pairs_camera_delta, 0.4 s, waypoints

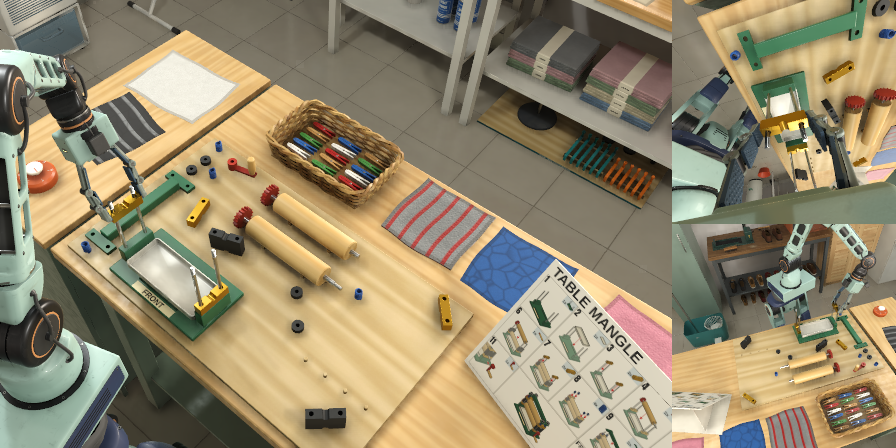R -438 -48 1361, 25 77 59, 65 -59 49, 75. Base. Camera 1253, 3 -61 -79

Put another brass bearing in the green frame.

position x=-2 y=+39 z=+51 rotation rx=+0.5 ry=-0.2 rz=+0.1 grip=-9 | base forward=+0 left=+0 turn_left=+0.0
